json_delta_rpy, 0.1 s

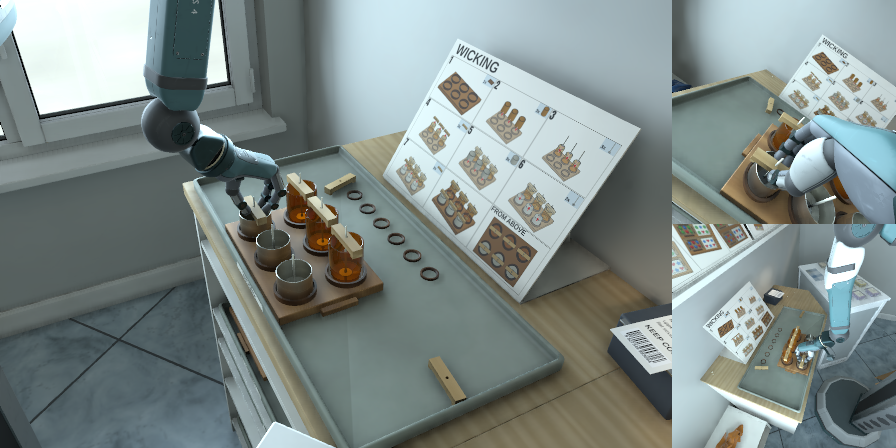R 397 229 79, -3 17 -99, 95 32 3, 14, tips 16 33 124, 21 61 125, 4 62 125. Camera 426 -598 627, 11 81 -58, 99 -13 0

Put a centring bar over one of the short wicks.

{"arm": {"grip": 0.17}}
